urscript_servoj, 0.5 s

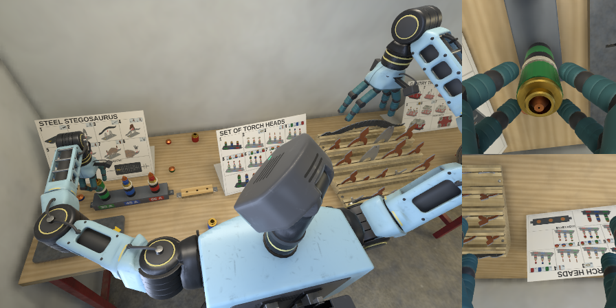R joints 7 139 25 87 143 -115 -72, 328 -341 532, 0 0 -100, 0 100 0, 112, tips 19 -66 131, 19 66 131, -19 66 131, -19 -66 131. L joints 76 63 -72 61 -98 91 167, 520 512 140, 0 0 -100, -99 17 0, 31, tips 19 23 131, 19 -24 131, -19 -24 131, -19 24 131. Torso joints 779. Base. Camera -114 160 922, 65 -18 -74, -21 -98 5
servoj([0.1279, 2.4177, 0.4357, 1.5193, 2.4987, -2.0156, -1.2537]) # right
rq_move(0) # right
set_thumb([0.019, -0.066, 0.131]) # right
set_index([0.019, 0.066, 0.131]) # right
set_middle([-0.019, 0.066, 0.131]) # right
set_ring([-0.019, -0.066, 0.131]) # right
servoj([1.3187, 1.0996, -1.2549, 1.0661, -1.7105, 1.5948, 2.9202]) # left
rq_move(183) # left
set_thumb([0.019, 0.023, 0.131]) # left
set_index([0.019, -0.024, 0.131]) # left
set_middle([-0.019, -0.024, 0.131]) # left
set_ring([-0.019, 0.024, 0.131]) # left
set_torso([0.779])
set_base([0.000, 0.000, 0.0000])

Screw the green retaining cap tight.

servoj([1.3179, 1.1042, -1.2551, 1.0725, -1.7083, 1.5958, 2.8742]) # left
rq_move(214) # left
set_thumb([0.019, 0.017, 0.131]) # left
set_index([0.019, -0.018, 0.131]) # left
set_middle([-0.019, -0.017, 0.131]) # left
set_ring([-0.019, 0.016, 0.131]) # left
set_base([0.000, 0.000, 0.0001])
